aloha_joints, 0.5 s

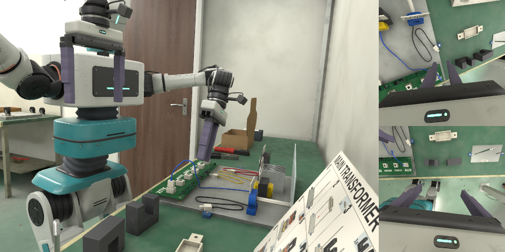R joints 148 52 -110 120 -47 97 -115, 304 -215 330, 0 0 -100, 0 -100 0, 128. L joints 101 37 -100 100 -70 68 65, 458 64 154, -2 -36 -93, 9 -93 35, 32. Torso joints 356. Base. Camera 830 -628 364, -52 84 -15, 85 53 4
[1.765, 0.642, -1.738, 1.747, -1.229, 1.185, 1.126, 0.25, 2.585, 0.914, -1.921, 2.103, -0.824, 1.697, -2.016, 1.00, 0.356, 0.000, 0.000, 0.000]

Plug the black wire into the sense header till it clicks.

[1.636, 0.272, -1.827, 1.088, -0.991, 1.445, 1.309, 0.25, 2.586, 0.915, -1.920, 2.100, -0.821, 1.699, -2.017, 1.00, 0.355, 0.000, 0.000, 0.000]
